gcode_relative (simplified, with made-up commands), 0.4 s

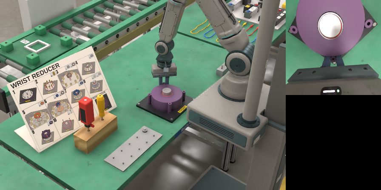R 396 80 37, -2 2 -100, 66 75 0, 16. Base. Camera -561 1339 1152, 53 -61 -59, -76 -65 0

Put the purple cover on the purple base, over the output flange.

G91 G1 X0.3 Y0.6 Z-1.6 A-0.2 B-0.4 C-0.1 S30.8
